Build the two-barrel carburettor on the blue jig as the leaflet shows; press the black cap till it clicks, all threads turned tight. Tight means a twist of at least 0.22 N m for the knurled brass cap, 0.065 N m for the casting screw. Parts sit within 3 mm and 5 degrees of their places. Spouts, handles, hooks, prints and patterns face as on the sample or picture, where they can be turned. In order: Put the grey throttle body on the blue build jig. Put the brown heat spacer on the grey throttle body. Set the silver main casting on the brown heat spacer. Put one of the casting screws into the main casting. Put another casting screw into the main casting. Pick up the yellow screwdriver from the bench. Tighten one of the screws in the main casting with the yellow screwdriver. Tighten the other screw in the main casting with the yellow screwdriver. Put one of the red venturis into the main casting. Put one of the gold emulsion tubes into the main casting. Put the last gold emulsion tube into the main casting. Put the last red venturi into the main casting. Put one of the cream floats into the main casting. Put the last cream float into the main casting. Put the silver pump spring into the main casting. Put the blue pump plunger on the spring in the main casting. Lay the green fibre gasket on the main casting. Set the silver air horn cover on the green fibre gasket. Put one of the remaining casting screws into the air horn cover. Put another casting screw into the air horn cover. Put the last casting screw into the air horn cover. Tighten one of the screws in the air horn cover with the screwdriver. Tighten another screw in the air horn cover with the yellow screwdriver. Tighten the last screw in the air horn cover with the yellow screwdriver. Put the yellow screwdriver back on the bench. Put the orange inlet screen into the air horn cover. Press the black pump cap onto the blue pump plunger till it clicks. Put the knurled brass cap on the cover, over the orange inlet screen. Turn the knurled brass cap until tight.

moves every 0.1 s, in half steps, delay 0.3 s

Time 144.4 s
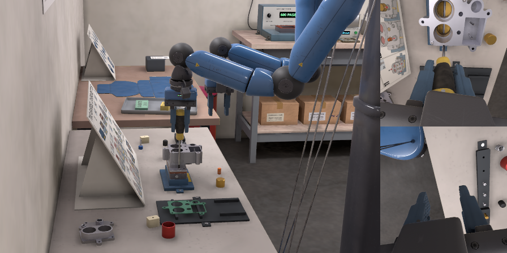C517 R530639753500600500401500487046e607599763 L497634687499600500600501498029e574590666

L500498500500476500500
L500494500500488500500
L500492500500492500500
L500490500500488500500
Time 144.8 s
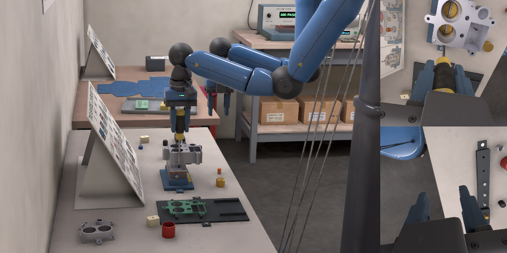C517 R530640753500600500401500487046e607599763 L497634687500600500598500520029e573589666

L502488500500486500500
L500490500500488500500
L500494500500492500500
hold
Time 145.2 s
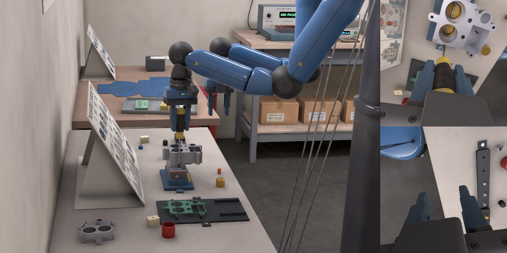C517 R530639753500600500401500487046e607599763 L497632687500600500596500528029e573589667

hold
hold
R478512500500502500506
R450528500500506500500
